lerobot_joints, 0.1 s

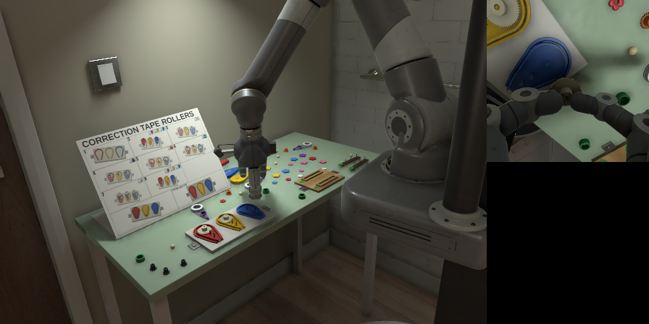R joints 25 27 41 129 -52 40 86, 472 65 56, 6 -7 -100, 68 -73 9, 6, tips 0 -18 158, 30 109 170, 0 12 160, -30 103 172. Torso joints 674. Base. Camera -177 801 569, 63 -67 -39, -75 -66 -7
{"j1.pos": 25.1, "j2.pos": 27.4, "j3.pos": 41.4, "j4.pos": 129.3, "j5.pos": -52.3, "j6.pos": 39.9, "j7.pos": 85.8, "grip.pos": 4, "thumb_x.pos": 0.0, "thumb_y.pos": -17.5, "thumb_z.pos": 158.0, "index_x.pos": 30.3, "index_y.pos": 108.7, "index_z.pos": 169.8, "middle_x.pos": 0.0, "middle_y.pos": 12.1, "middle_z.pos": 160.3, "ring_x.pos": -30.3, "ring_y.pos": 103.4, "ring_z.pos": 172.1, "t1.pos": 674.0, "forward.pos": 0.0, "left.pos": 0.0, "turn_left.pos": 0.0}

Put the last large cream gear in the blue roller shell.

{"j1.pos": 20.4, "j2.pos": 29.1, "j3.pos": 40.3, "j4.pos": 127.5, "j5.pos": -53.1, "j6.pos": 40.5, "j7.pos": 89.5, "grip.pos": 0, "thumb_x.pos": 0.0, "thumb_y.pos": -14.4, "thumb_z.pos": 156.3, "index_x.pos": 30.3, "index_y.pos": 112.8, "index_z.pos": 166.6, "middle_x.pos": 0.0, "middle_y.pos": 6.9, "middle_z.pos": 157.6, "ring_x.pos": -30.3, "ring_y.pos": 103.3, "ring_z.pos": 172.2, "t1.pos": 674.0, "forward.pos": 0.0, "left.pos": 0.0, "turn_left.pos": 0.0}
